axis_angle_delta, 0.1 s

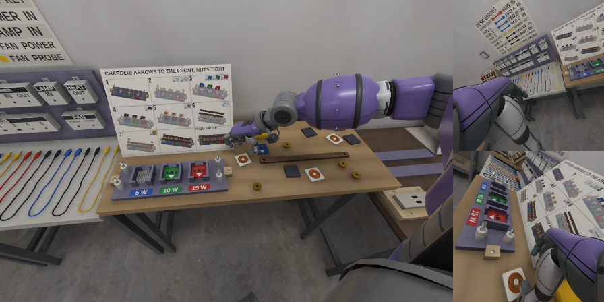R 462 -292 51, -1 1 -100, 85 53 0, 34, tips 15 13 109, 15 81 111, 6 43 74, -10 40 66. L 240 360 377, 0 0 -100, -100 0 0, 96, tips 15 12 123, 21 -106 124, 4 -106 125, -13 -107 122. Base. Head -32 49. Camera 149 -41 502, 56 -35 -75, -53 -85 0

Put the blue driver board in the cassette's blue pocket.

right position: -0.1 -2.6 -0.6; rotation: -0.03 -0.04 1.00 9.2; gripper: 3.4; thumb: 0.0 0.0 0.1; index: 0.0 0.0 0.0; middle: 0.0 0.0 0.0; ring: 0.0 0.0 0.0
left position: 0.0 0.0 0.0
head: 0.1 -0.1
